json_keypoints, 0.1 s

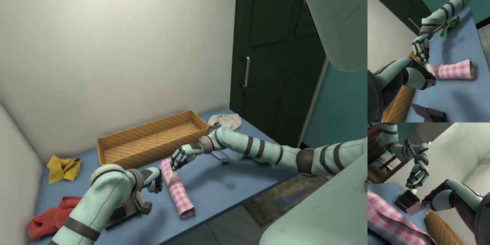R 495 81 883, 9 75 -66, 8 65 75, 0, tips 13 33 106, 17 42 105, 3 38 105. L 446 165 883, 9 -14 -99, -57 81 -16, 0, tips 12 -35 104, 18 -42 106, 3 -41 105. Base. Camera 64 246 1370, 74 -37 -56, -49 -87 -8
{"right": {"points": [484.1, -8.5, 962.2, 494.1, 74.7, 875.8, 495.7, 87.8, 890.9], "thumb": [12.7, 33.5, 105.5], "index": [17.5, 41.6, 105.3], "middle": [3.4, 38.1, 105.3]}, "left": {"points": [435.8, 181.0, 1001.4, 440.4, 172.6, 881.4, 451.8, 156.5, 884.6], "thumb": [12.3, -34.9, 104.3], "index": [18.0, -42.1, 105.5], "middle": [3.0, -41.1, 104.7]}, "base": [0.0, 0.0, 0.000]}

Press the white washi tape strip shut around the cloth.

{"right": {"points": [484.4, -10.2, 959.3, 494.3, 73.0, 872.8, 495.9, 86.1, 887.9], "thumb": [14.2, 53.7, 97.7], "index": [16.2, 29.4, 100.4], "middle": [3.9, 32.7, 102.5]}, "left": {"points": [436.7, 180.4, 1000.2, 442.1, 171.7, 880.3, 453.4, 155.5, 883.6], "thumb": [13.3, -37.9, 103.3], "index": [17.2, -39.1, 104.5], "middle": [3.6, -40.2, 104.2]}, "base": [0.1, 0.0, 0.000]}
